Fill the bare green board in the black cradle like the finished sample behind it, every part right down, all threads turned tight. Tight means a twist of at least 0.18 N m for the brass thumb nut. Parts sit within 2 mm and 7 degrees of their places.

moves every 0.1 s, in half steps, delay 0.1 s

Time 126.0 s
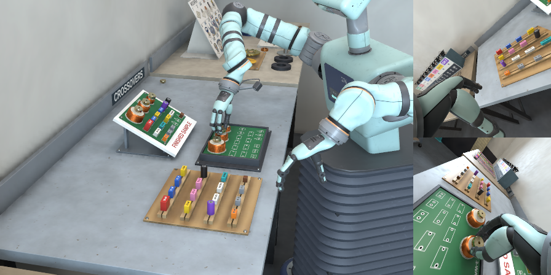C524 R514654617500600500438500421018t512522604i518553605m503553605e527586706 L554633496500600500596500526081t513510603i518411604m503410605e650584512

R500498500500600500500t503517495i499489496m500495498
R501496502500608500500t504518495i498488496
R500496503501608502500t505520494i498487496m500494498
R501496504501608502500t505521494
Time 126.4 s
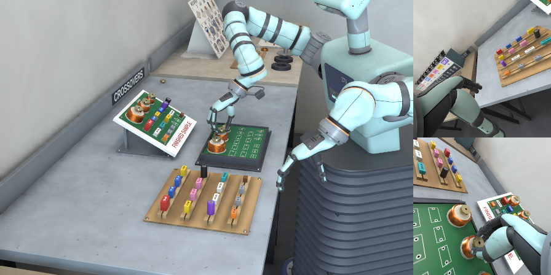C524 R514654616500600500400500494018t511522605i518552605m503553605e527581687 L554633496500600500596500526081t513510603i518411604m503410605e650584512

R503496503501608502500t504521493
R503498503502608499500
R504498505502608499500
R504498505500608500500
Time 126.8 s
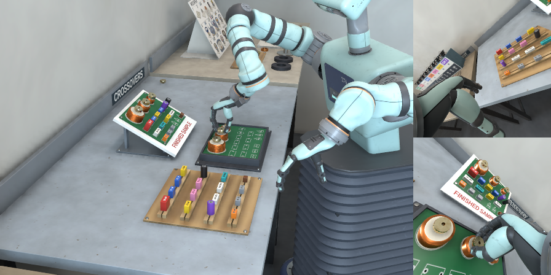C524 R514654617500600500428500569017t513523604i518553606m503553605e530582669 L554633496500600500596500526081t513510603i518411604m503410605e650584512

R504498505500608500500
R503498503500608500500
R504496502500606500500e496544471
R504498502500606500500t502519494i499485495m501493497
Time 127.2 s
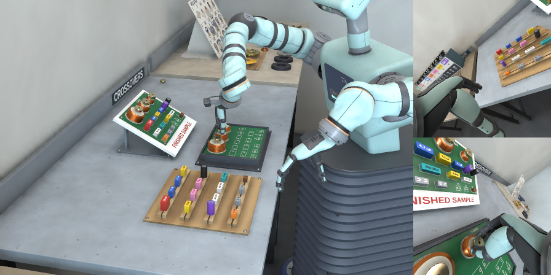C524 R514654617500600500492500600017t513524604i518554606m503553606e531586662 L554633496500600500596500526081t513510603i518411604m503410605e650584512

R504498502500606500500
R504496502500606500500
R504498502497606500500
R504498502497606500500
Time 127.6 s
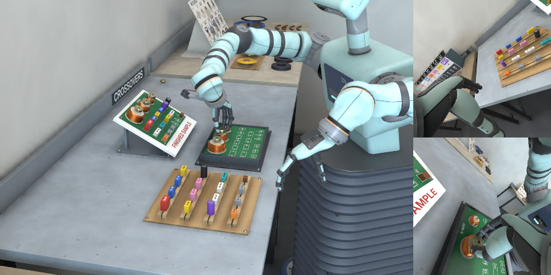C524 R514654617500600500567500574017t513523604i517554606m503553605e528596662 L554633496500600500597500526081t513510603i518411604m503410605e650584512

R504498502500606500500
R504498499500608500500e478588569
R504498499498608501500
R503498500498608501500
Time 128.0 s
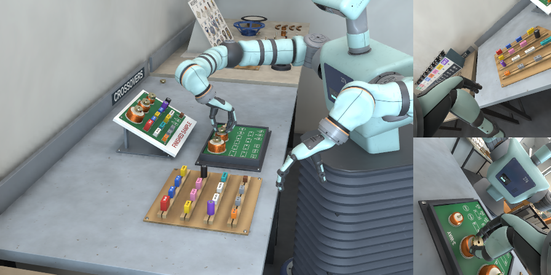C524 R515654617500600501600500502017t514523605i517553606m503552605e522611676 L554633496500600500596500526081t513510603i518411604m503410605e650584512

R502498499500604500500
R502496499499590498500
R500496500497570500500t499520493m500495498e512558540
R500496500500540500500
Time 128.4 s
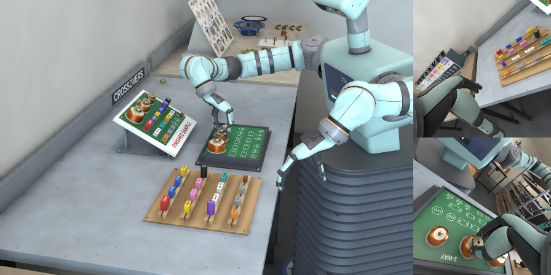C524 R515654617500600500577500436017t514522605i517553606m503552605e522629692 L554633496500600500596500526081t513510603i518411604m503410605e650584512

R500496500500514500500
hold
hold
R502496499501500502500t500515495i500489496m501496498
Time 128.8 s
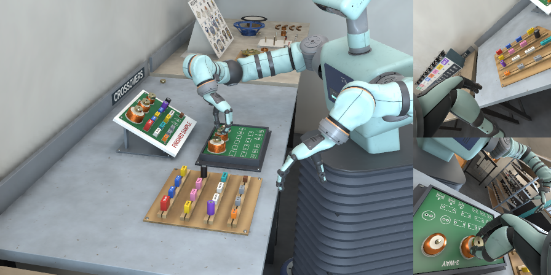C524 R515654617501600500568499427017t513523605i517553606m503552605e524634695 L554633496500600500596500526081t513510603i518411604m503410605e650584512

R502496499501504502500t500505499i500496499m500499500
Rt500499500i500501500m500501500
R501496502i499502500m500502500
Rt500499500i499502500m500502500
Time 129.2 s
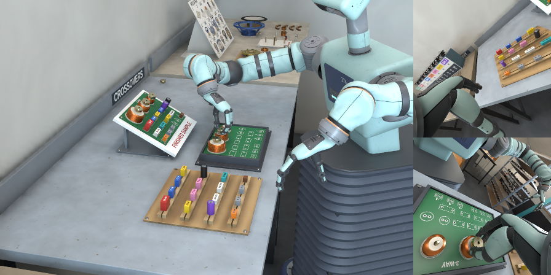C524 R515654617500600500567500426021t513520605i518554606m503553605e524634695 L554633496500600500596500526081t513510603i518411604m503410605e650584512

R501498502500492500500t500499500i500503500m500503500
R503498503500458500500t500495500i500507500m500506500
R503498503498422501500i500506499m500506500
R503498503498402501500t500497499i500504499
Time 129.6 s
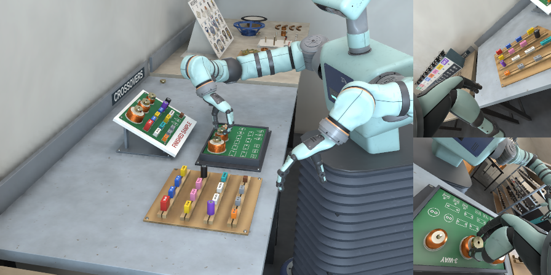C524 R515655617500600500581500442028t513518605i517559606m503557605e523631693 L554633496500600500596500526081t513510603i518411604m503410605e650584512

R503496503500394500500t500501500
R503494503501392502500i501500500
R504494505498392501500t500502500
R504496505498392501500i500499500m501500500
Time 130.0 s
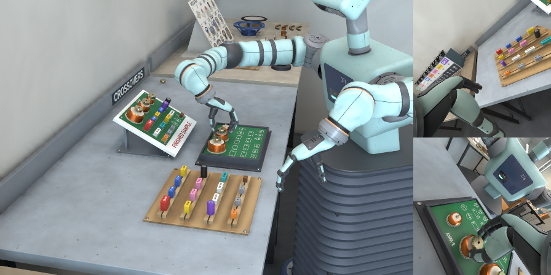C524 R515655617500600500598500517031t513517605i518561605m503560605e522613678 L554633496500600500596500526081t513510603i518411604m503410605e650584512

R501496504498392501500
R501496504501392502500
R501498504501390502500
R501498504500390500500e520458477
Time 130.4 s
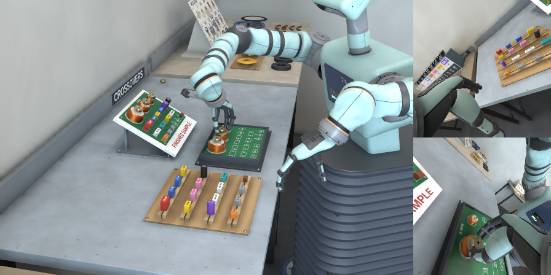C524 R515654617500600500555500584030t513518604i518560605m504560605e527596663 L554633496500600500596500526081t513510603i518411604m503410605e650584512

R501496504500390500500
R501496504500392500500
R500496503500394500500
R501498502500394500500
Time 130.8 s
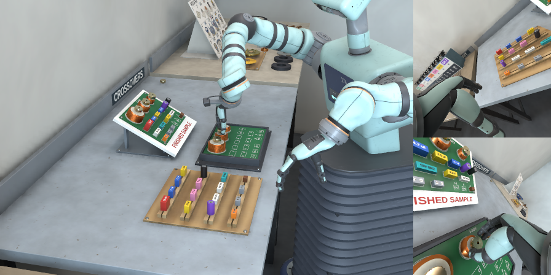C524 R514654618500600500475500597030t513518604i517560605m504560605e530586662 L554633496500600500597500526081t513510603i518411604m503410605e650584512

R500498500500392500500e491480545
R501496502499392498500
R501496502499394498500
R501498502499394498500
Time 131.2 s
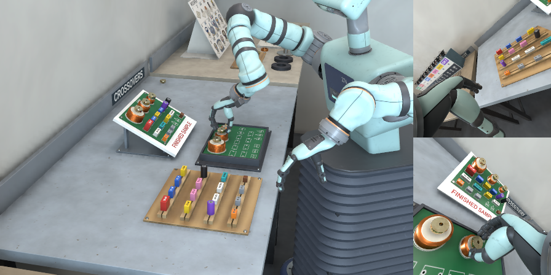C524 R514654617500600501407500537030t513518604i517560605m504560605e529580676 L554633496500600500596500526081t513510603i518411604m503410605e650584512

R501498502497394500500
R501498502497394500500
R501496502500396500500
R501496502500398500500
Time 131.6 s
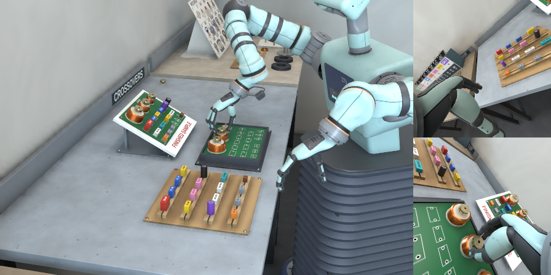C524 R515655617500600501406500467030t513518604i517560605m504560605e527580691 L554633496500600500596500526081t513510603i518411604m503410605e650584512

R501498502499410498500
R498498501497448497500
R498496501496482498500
R498496501499498498500
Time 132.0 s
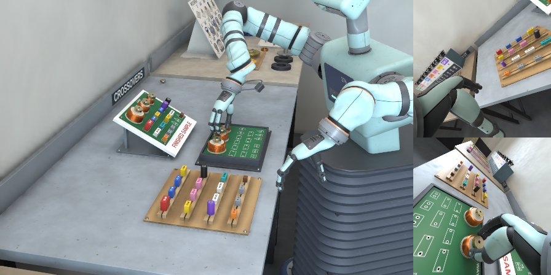C524 R515654617500600500436500423030t513518604i517560605m504560605e527585705 L554633496500600500596500526081t513510603i518411604m503410605e650584512

R500498503
R501498502500502500500
hold
hold
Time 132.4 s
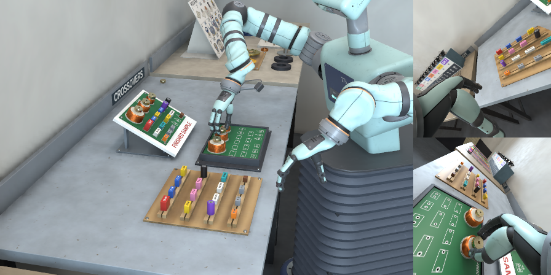C524 R515654617500600500435500424030t513518604i517560605m504560605e527585705 L554633496500600500596500526081t513510603i518411604m503410605e650584512

R501498504500504500500t499502500i500498500m500497500
R503498503500506500500t499505500i500495500m500495500
Rm500495500
Rt500505500i500495500m500495500
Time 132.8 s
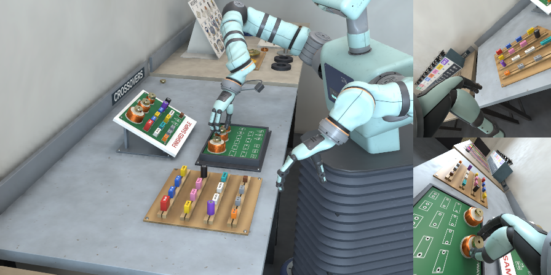C524 R515654617500600500433500425024t513520604i517557605m504557605e527584705 L554633496500600500596500526081t513510603i518411604m503410605e650584512

Rt500499500i500495500m500495500
Rt500503499i500498499m500499499
Rt501510497i500494498m500497498
Rt502518495i500491497m500496498
Rt502519494i500489497m500494498
R501496502500506500500
R501496502500534500500i499488496m500493497
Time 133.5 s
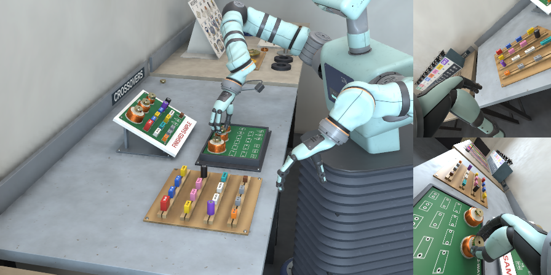C524 R515654617500600500433500425019t513524604i518554605m504555605e527584705 L554633496500600500596500526081t513510603i518411604m503410605e650584512

R501496502500568500500
R501496502500590500500
R500496503500602500500
R500496503501608502500
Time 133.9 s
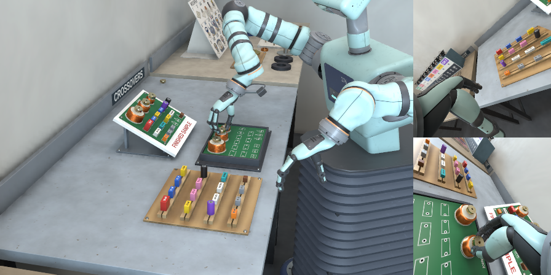C524 R515655617501600500408501461018t512524604i518554605m503554605e527582695 L554633496500600500596500526081t513510603i518411604m503410605e650584512

R501496504501610502500
R503498503501608502500
R504498505500608500500
R504496505500608500500
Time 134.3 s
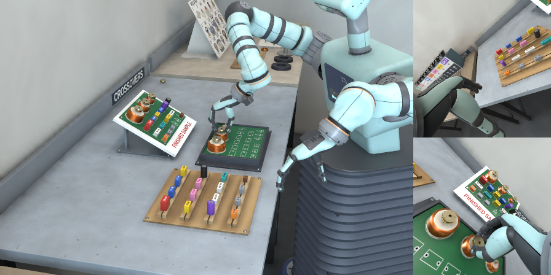C524 R514655617500600500413500550018t512524604i518554605m503554605e530580671 L554633496500600500596500526081t513510603i518411604m503410605e650584512

R504496505500608500500e507530444
R505498503500606500500
R504498505500606500500
R505496503500606500500
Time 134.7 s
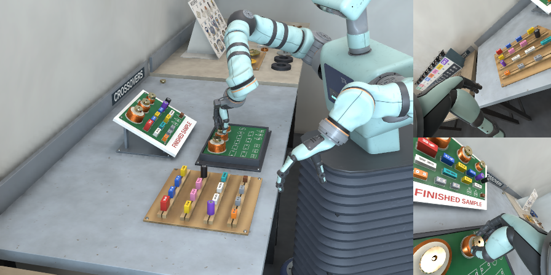C524 R514655617500600500468500595018t513524604i518554605m503554605e530585663 L554633496500600500596500526081t513510603i518411604m503410605e650584512

R505498503500606500500
R505498503500606500500m500495498e483554505
R504496502500608500500
R504498502499608498500
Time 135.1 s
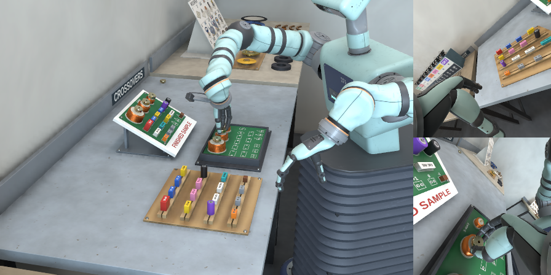C524 R515655617499600500556500583018t514524604i518554605m503553604e527597663 L554633496500600500596500526081t513510603i518411604m503410605e650584512

R505498503497606500500
R507498502498606501500t500518494m501496499
R506498500500608500500e482592574
R504498502499608498500
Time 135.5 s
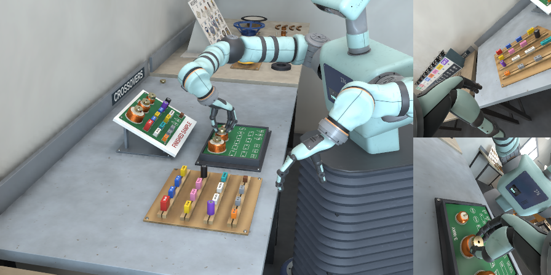C524 R515655617499600501597500526018t514523604i518553605m503552604e522608674 L554633496500600500596500526081t513510603i518411604m503410605e650584512

R503498500497606500500
R503498500498596501500
R503496500498582501500
R502496499496550501500
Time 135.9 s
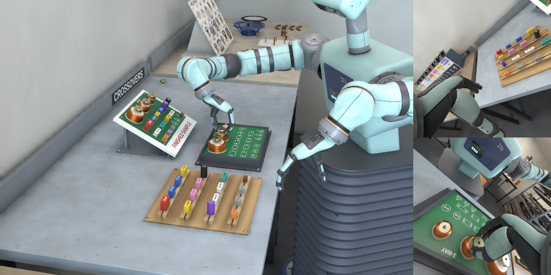C524 R515655617500600502587500450018t512522604i518553605m504553604e522627690 L554633496500600500596500526081t513510603i518411604m503410605e650584512

hold
hold
hold
R503496500498502501500t501510498i499495499m500498500
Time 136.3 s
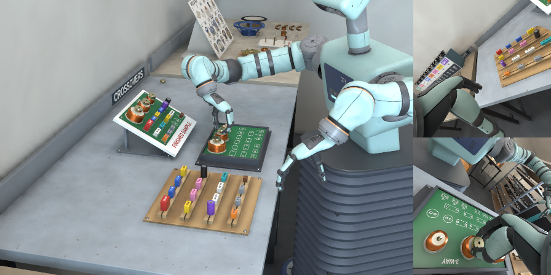C524 R515655617501600500574499432018t511522604i518552605m504553605e523632694 L554633496500600500596500526081t513510603i518411604m503410605e650584512

R503496500500504503500t499500500i500499500m500499500
Rt500499500i500501500m500501500
Rt501499500i500502500m500502500
R501498502498500501500t501499500i500503500m500503500
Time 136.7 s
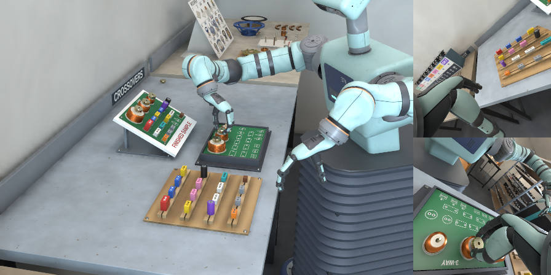C524 R515655617501600501572500431022t510519604i518553605m504554605e523632694 L554633496500600500596500526081t513510603i518411604m503410605e650584512

R500498503498494501500t501499500i500503500m500504500
R500498503498460501500t501498500i500503500
R503498503498424501500
R503496503500402500500t500499500i500502500m500502500
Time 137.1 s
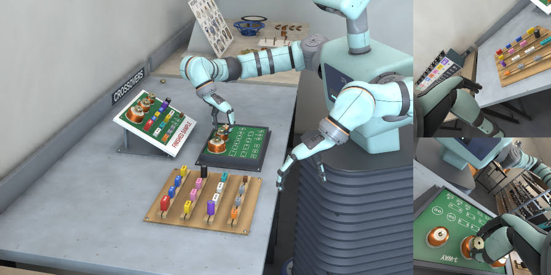C524 R515655617500600500589500455027t511518604i518557605m504558605e522626689 L554633496500600500596500526081t513510603i518411604m503410605e650584512

R503496503500394500500t501500500i500502500m500502500
R501496504498392501500t501501500i500502500m500502500
R501494504498392501500i500502500
R501494504498392501500
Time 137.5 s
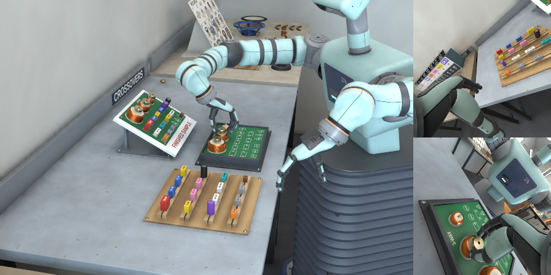C524 R515655617500600500594500534029t512518604i518559605m504560605e523607673 L554633496500600500596500526081t513510603i518411604m503410605e650584512

R501496504498390501500
R501498504500390500500
R501498504501390502500e525452465
R501496504500392500500
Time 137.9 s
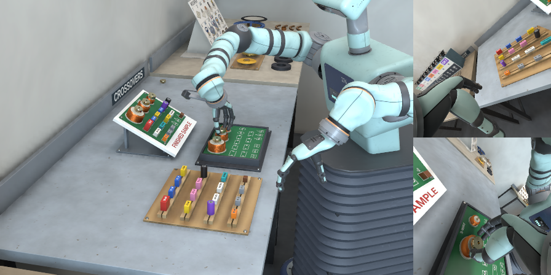C524 R515655617500600500549500587029t512518604i518560605m504560605e528595663 L554633496500600500596500526081t513510603i518411604m503410605e650584512

R501496504500392500500
R500498503500392500500
R501498502498392501500e500472524
R501496502498392501500
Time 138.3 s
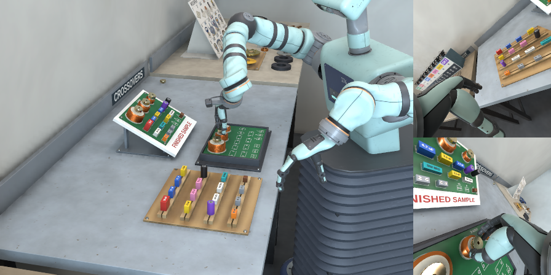C524 R514655618500600500468500595029t512518604i518560605m504560605e530586663 L554633496500600500597500526081t513510603i518411604m503410605e650584512

R500496500500392500500
R501496502500394500500
R501498502499394498500e485494571
R501498502499394498500
